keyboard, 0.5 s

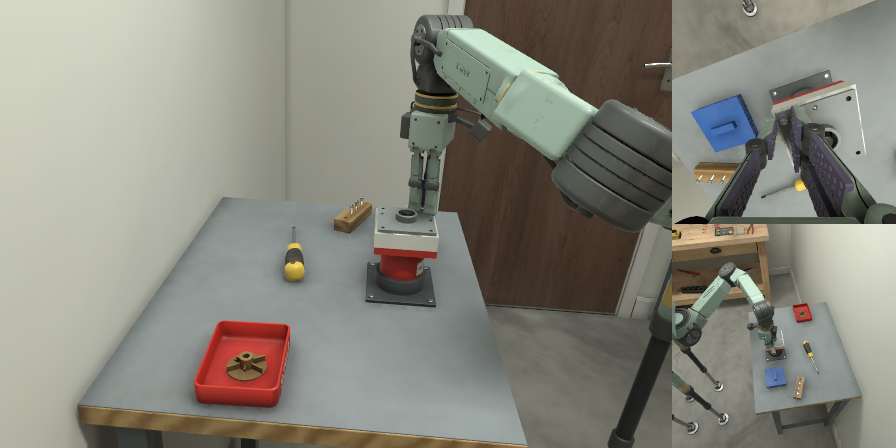R 157 334 804, 1 100 -1, -40 0 -92, 15. Base. Camera 473, 2 43 90, 100 -4 0

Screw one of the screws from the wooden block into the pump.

> d1 r2 s6 q64
